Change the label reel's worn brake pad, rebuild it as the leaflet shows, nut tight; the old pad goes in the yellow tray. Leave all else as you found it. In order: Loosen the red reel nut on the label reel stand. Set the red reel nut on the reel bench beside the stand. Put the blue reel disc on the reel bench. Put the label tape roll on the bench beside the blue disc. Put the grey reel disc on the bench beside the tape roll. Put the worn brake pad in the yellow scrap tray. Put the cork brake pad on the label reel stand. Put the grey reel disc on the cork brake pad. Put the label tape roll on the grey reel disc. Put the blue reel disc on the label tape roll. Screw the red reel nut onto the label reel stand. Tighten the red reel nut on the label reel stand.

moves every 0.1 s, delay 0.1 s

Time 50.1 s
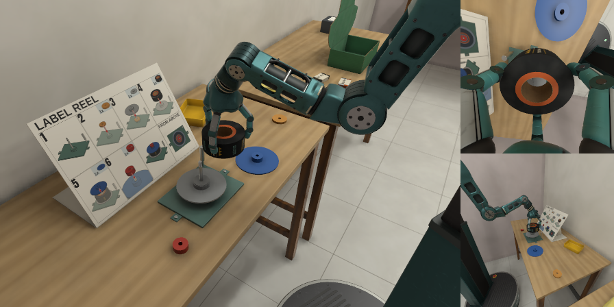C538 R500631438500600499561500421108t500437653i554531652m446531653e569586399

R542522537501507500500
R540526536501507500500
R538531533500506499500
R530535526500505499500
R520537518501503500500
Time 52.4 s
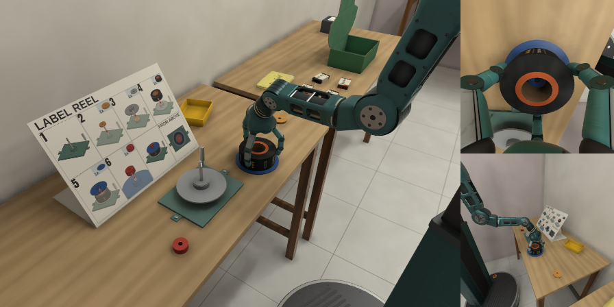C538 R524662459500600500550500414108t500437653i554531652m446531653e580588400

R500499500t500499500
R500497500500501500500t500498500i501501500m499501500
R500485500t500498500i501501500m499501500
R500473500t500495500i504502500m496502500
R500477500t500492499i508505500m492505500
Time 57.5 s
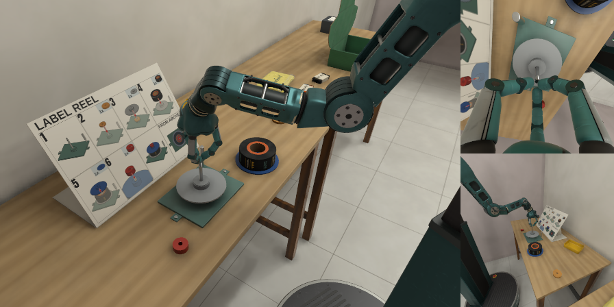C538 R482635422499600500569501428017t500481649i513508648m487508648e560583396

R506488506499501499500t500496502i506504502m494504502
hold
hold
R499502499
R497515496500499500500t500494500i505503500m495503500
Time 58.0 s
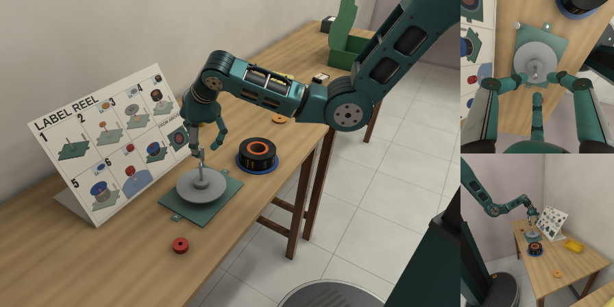C538 R484630424500600499568500427039t500473653i524514652m476514653e560583397

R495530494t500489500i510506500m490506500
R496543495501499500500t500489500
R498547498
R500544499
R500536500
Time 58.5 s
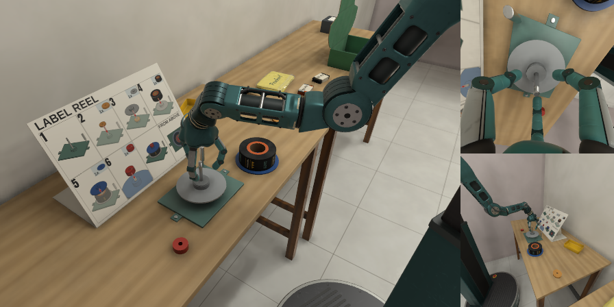C538 R483649422501600500569500428061t500461653i533519653m467519653e559583396

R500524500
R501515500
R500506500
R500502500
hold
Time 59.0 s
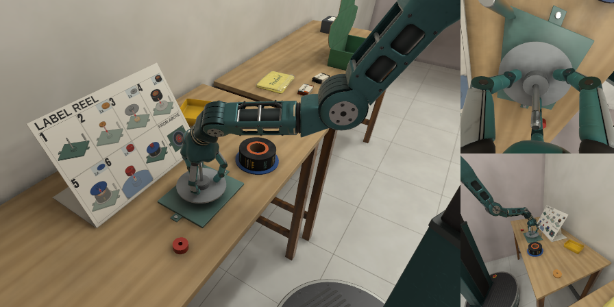C538 R483658422500600500569500428062t500461653i534520652m466520653e557582397

hold
Rt500506500i495497500m505497500
Rt500512500i490494500m510494500
Rt500504499i495497499m505497499
Rt500512496i485491495m515491495
Rt500500499i498499500m503499500
Rt500505499i495497499m506497499
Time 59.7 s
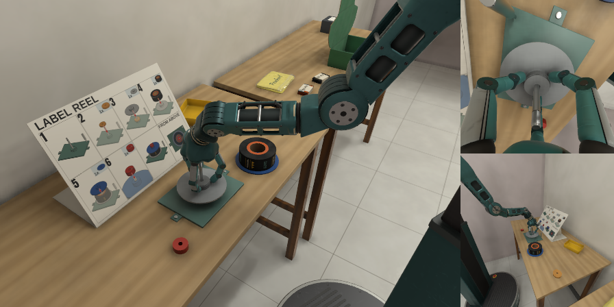C538 R483658422500600500569500428042t500470651i525514651m475514651e557582397

Rt500513496i485491494m516491493
Rt500523491i473485485m527484485
Rt500523490i472484484m529483483
hold
Rt500521490i475485485m528484484
Rt500520491i476486486m527485485
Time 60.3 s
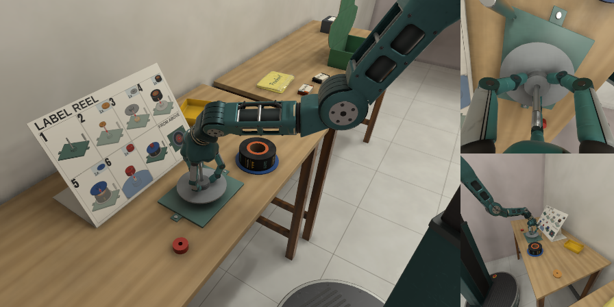C538 R483658422500600500569500428039t500472651i523513651m476514652e557582397

Ri476486487
R500493500t500519492i476487487m526485486
R500482500
R500469500i476487487
R501458500
R501453500
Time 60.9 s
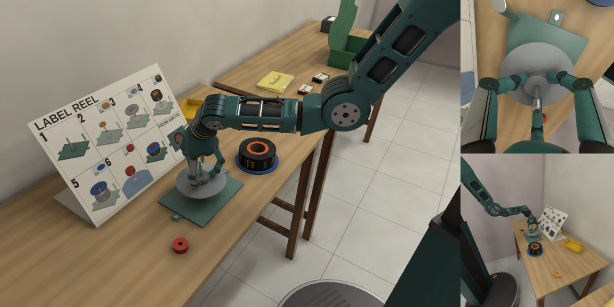C538 R482651422500600500569500428039t500472651i523513651m475514652e559583396

R500454500
R503461503
R509470509499502499500
R521483519499504499500
R533494530500505499500i476488488
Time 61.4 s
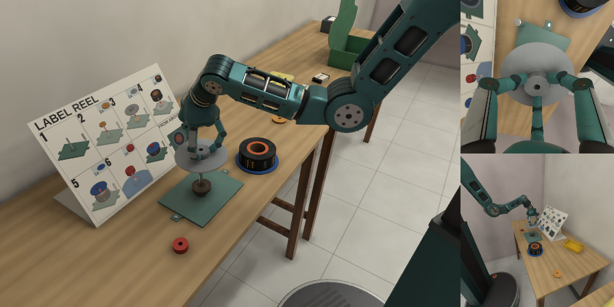C538 R484630423500600500568500427039t500472651i523513651m475514652e560583397

R541504537500506500500
R544511540500507500500
R543516539500507500500i476488488
R542519538500507499500i476488488
R540522536500507499500i476488488
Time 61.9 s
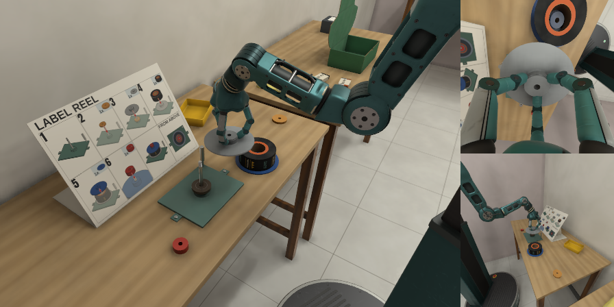C538 R504633441500600499560500420039t500472651i523513651m475514652e573587399

R539527536501507500500i476488488
R535531531501506500500i476488488
R528534524501504500500i476488488
R517530515501502500500i476488488
R507523506i476488488
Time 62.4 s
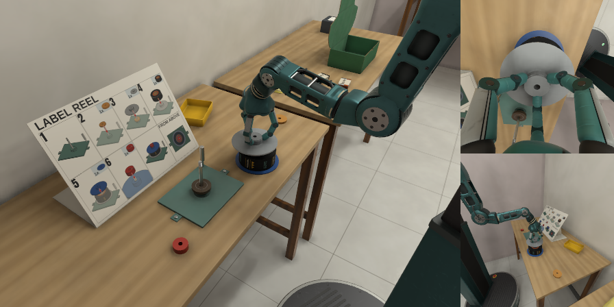C538 R523649459500600499551499414039t500472651i523513651m475514652e581588399

R501513501i476488488
Ri476489488
R500501500i476489488
Rt500518492i476489488
Ri476489488
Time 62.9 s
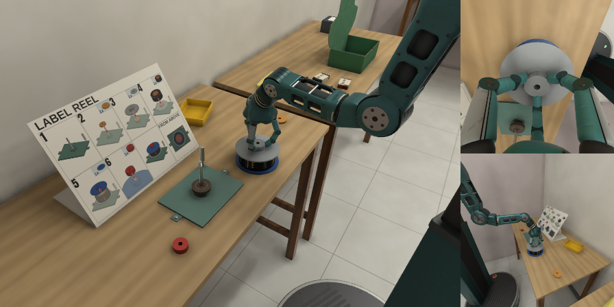C538 R524653459500600500551500414039t500472651i523513651m475514652e581588400

Rt500510497i487494495m514492494
R500500500500501500500t500501500i499500500m501500500
Rt500499500i501500500m499500500
R500500500500501499500t500499500i501501500m499501500
R500497500t500498500i501501500m499501500
R499492500t500498500i502501500m498501500
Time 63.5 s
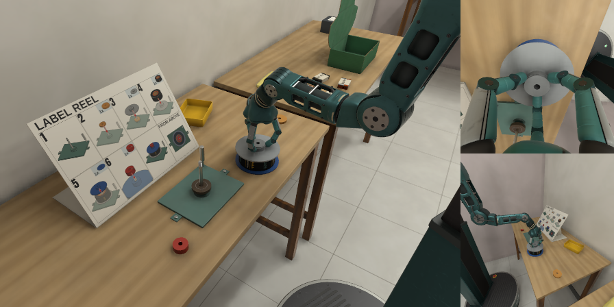C538 R524653459500600500550500413043t500470652i525514652m473515652e581588400

R495483496t500490500i509505500m492505500
R488474489500498501500t500488500i511506500m490506500
R479470481500496500500
R469471472499495500500
R462475466499494500500i503502500
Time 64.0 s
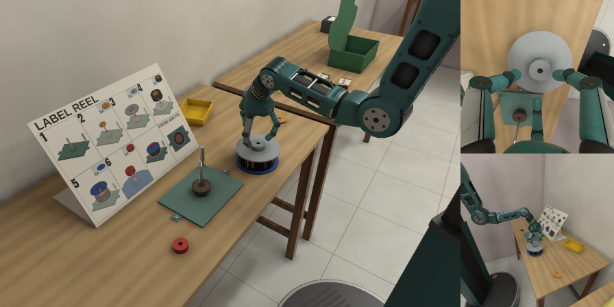C538 R520644455500600500552500414065t500459652i535520652m465520652e580588399

R459480464500493500500
R458485463500493500500i501501501
R457488462499493500500
R457492461499493500500
R457498461499493500500
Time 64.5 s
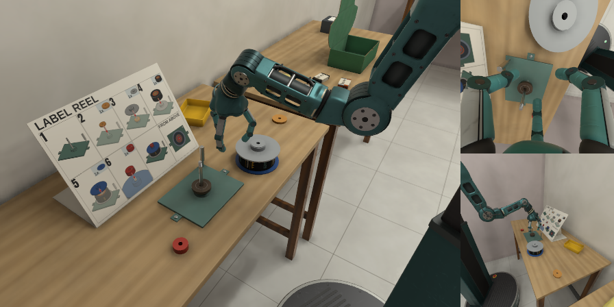C538 R499634437500600500561500421070t500457652i538522652m463521652e570586398

R463506466500494500500
R473514475500495501500
R485526486
R494540495499499501500
R499549500
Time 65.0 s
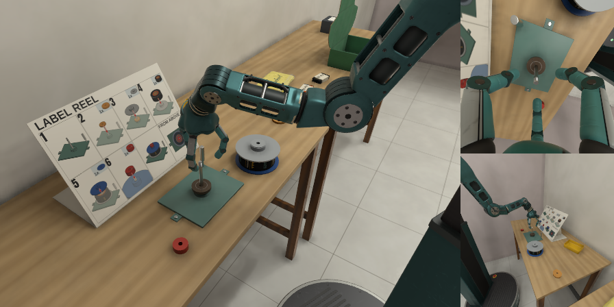C538 R482641422501600500569500427070t500457652i538522653m463522652e559583396

R501551501
R501542500
R500528500
R500514500
hold
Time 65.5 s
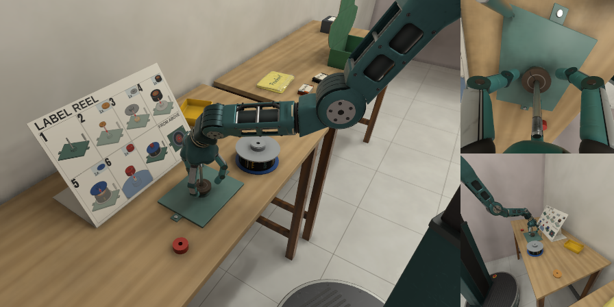C538 R482661422500600500569499427070t500457652i538522653m463522652e556581397

R501501501500500500500
hold
hold
hold
Rt500505501i495497500m504497501
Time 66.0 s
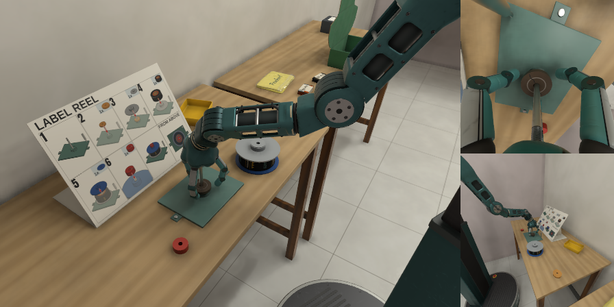C538 R482662422500600500569500427070t500457652i538522653m463522652e555581397

Rt500510501i490494500m509495501
Rt500511500i489494500m510494500
Rt500513500i489494500m511494500
Rt500513500i489494500m512493500
Rt500502499i496498498m504497498
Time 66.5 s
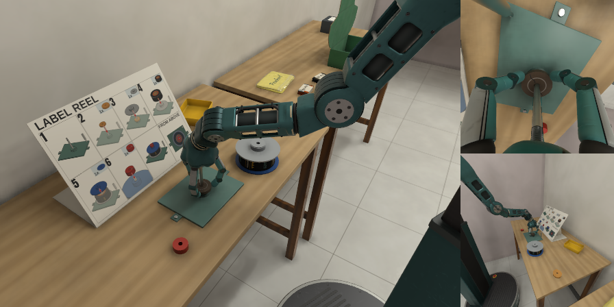C538 R482662422500600500569500427050t500467653i529517653m471517653e555581397

Rt500506496i491495495m510494495
Rt500510494i485492492m516491492
R500494500
R500482500i486492495
R500468499
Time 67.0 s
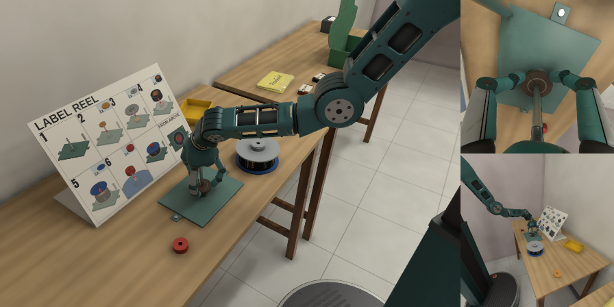C538 R482661422500600500569500427048t500469652i527516652m471517653e555581397

R500456499t500510497
R500449500
R500448500
R503453501500501499500
R510461505500503499500
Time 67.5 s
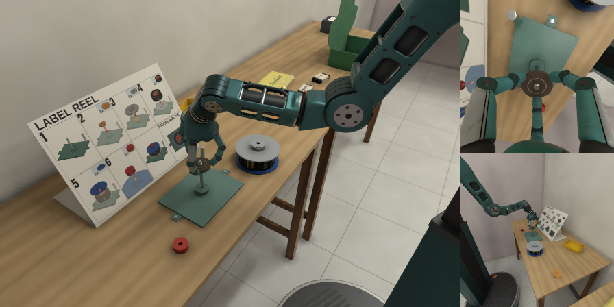C538 R483640422500600500569500427048t500469652i527516652m471517653e560583396

R522471511500507499500
R537480518500511500500
R547488522500514500500
R551494524500515499500
R551499525500515499500
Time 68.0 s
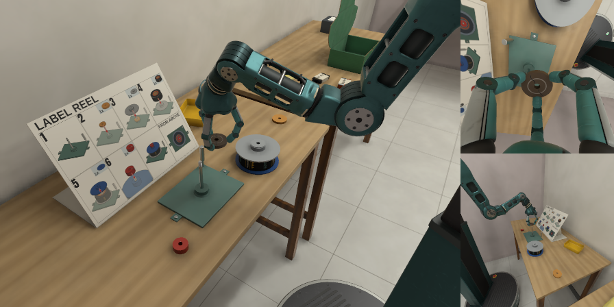C538 R496626428499600500558500418048t500469652i527516652m471517653e568586396

R551503525500515499500
R551505524500516499500
R551506524500516499500
R552506525500515499500
R551505525500515499500
